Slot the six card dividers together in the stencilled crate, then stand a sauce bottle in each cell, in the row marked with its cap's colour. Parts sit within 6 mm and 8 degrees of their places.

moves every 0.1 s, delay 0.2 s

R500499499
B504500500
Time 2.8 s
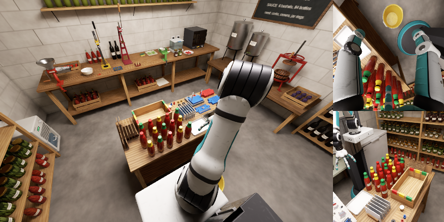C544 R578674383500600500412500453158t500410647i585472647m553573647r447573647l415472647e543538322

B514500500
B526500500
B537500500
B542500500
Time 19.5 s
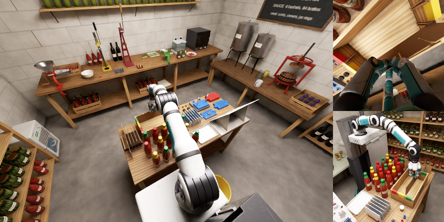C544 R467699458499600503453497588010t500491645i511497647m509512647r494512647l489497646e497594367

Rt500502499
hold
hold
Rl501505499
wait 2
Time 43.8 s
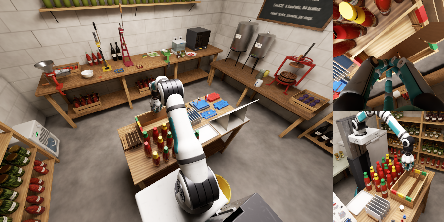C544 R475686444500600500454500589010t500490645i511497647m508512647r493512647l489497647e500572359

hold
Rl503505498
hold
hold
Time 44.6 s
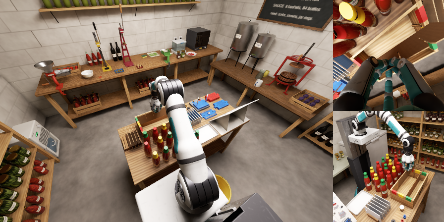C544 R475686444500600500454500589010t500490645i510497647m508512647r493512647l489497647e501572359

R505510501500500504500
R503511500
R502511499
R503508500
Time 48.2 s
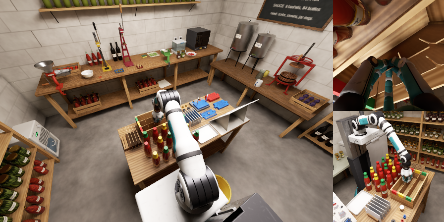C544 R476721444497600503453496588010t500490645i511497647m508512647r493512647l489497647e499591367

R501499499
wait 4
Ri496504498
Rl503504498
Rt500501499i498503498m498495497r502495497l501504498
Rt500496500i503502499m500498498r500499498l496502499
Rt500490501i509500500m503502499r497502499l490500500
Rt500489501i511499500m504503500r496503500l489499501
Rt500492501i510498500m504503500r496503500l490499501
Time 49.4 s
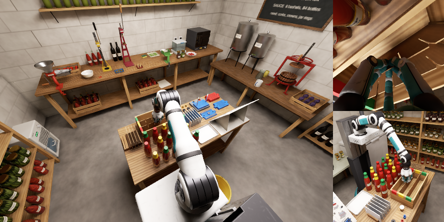C544 R476721444497600503453496588014t500486645i512497646m508513646r492513646l487497646e499592367

Rt500497501i507497500m503502500l494498501
R501497500i502498500m501501500l499499500
R501494500t500501500i499499500l501499500
R501489499t500501500i497500500m499499500r501499500l503500500
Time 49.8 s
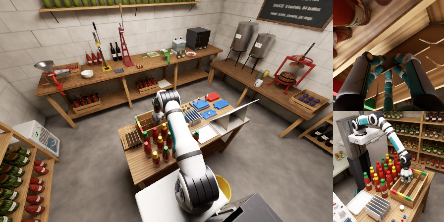C544 R476721444497600503453496588025t500478646i522495646m512516646r488516646l478495647e499592367

R500482499t500501499i498500499m498498499r502498499l504500498
R500474499t500504498i494502497m495493496r505493496l508502496
R499466499500501500500t500501500i498500500m500499500r500499500l502500500
R497468496500503500500t500501500i498500499m499498499r501498499l502500499
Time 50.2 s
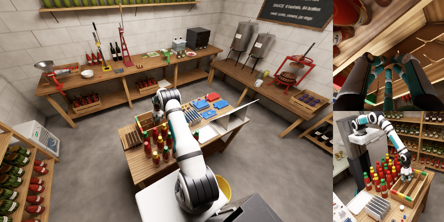C544 R476715444497600504453495588022t500480646i519495646m511515646r489515646l481495646e500589366

R492477493500506500500t500504498i494501497m497496497r503496497l506501497
R487488490499510500500t500499501i501499501m501502501r499502501l499499501
R481495487499514500500t500499501i501499501m501501501r499501501l499499501
R477498485499516500500t500501499i497501499m498498499r501498499l503500499
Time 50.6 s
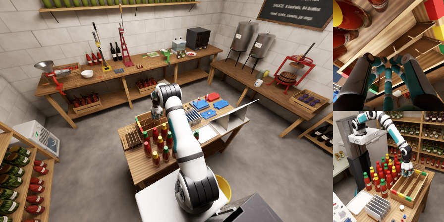C544 R473704442497600504459495591013t500483644i515495644m508511644r492511643l486496644e499580363

R476499483499518500500t500508496i490503494m493491494r506491494l511503494
R475499483500518500500t500499501i502500501m501502501r499502501l499499501
R475500483500518500500t500501500i499500500m500499500r501500500l501500500
R476499483499518500500t500499501i501500501m500501501r500501501
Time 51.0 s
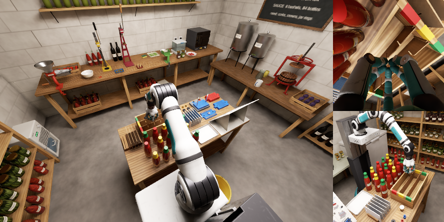C544 R462704435499600503486497599008t500486644i511496642m506509643r493509643l490496643e493577359

R476499483499518501500t500498502i504499503m503504503r497504503l495499503
R476499483499518501500l494499503
R476499483499518500500
R475499483500518500500
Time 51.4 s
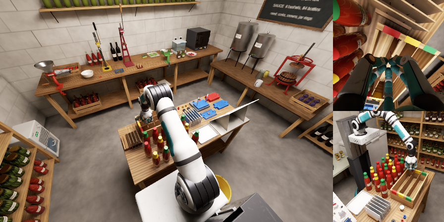C544 R451704428499600503512498599017t500482646i516495646m509513646r490513646l485495646e487576356

R475499483500518500500
R476499483499518501500
R476499484499518501500
R476500484499518500500
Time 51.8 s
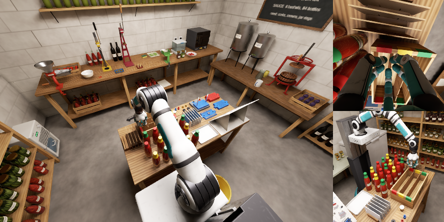C544 R440704421500600502538498592020t500481647i517494647m511514647r489515647l482494647e482576353

R476500483500518500500
R476501483500518500500
R477502483499519501500
R477504483499519501500
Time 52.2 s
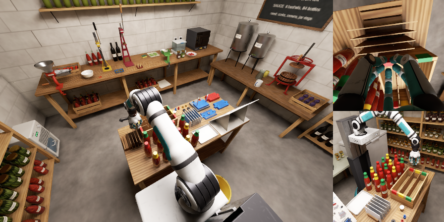C544 R429704414500600502561498579020t500481647i517494647m511514647r489515647l482494647e476577350

R476505484499518500500
R476507484499517500500
R478507484500517501500
R482508487500514501500
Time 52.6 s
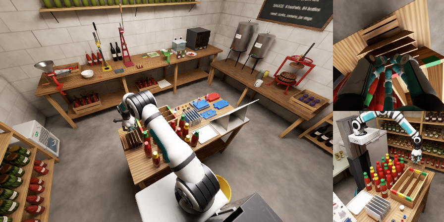C544 R420707408501600500578499562020t500481647i517494647m511514647r489515647l482494647e472579348

R487510490500510500500
R492508494500507500500
hold
hold
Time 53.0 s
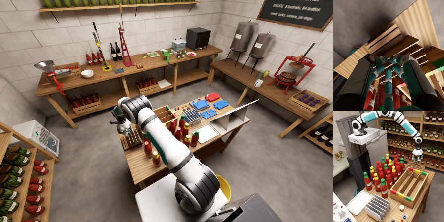C544 R413711404501600500589499546020t500481647i518494647m511514647r489515647l482494647e467583346

hold
R502499499
R501501499
R502508500
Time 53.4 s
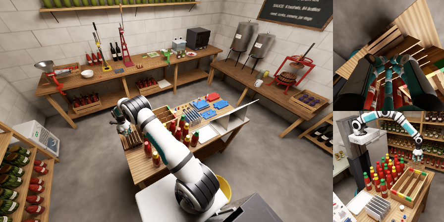C544 R412711403500600500589500545020t500481647i518494647m511514647r489515647l482494647e467584346

R503516502
R502518502
R501516500
R501512499
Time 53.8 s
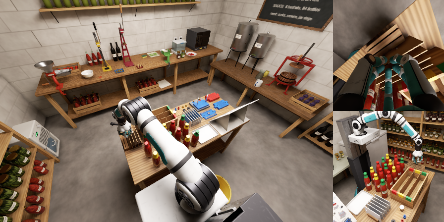C544 R413716404500600500589500545020t500481647i518494647m511514647r489515647l482494647e466586347

R502507499
R502502500
hold
hold
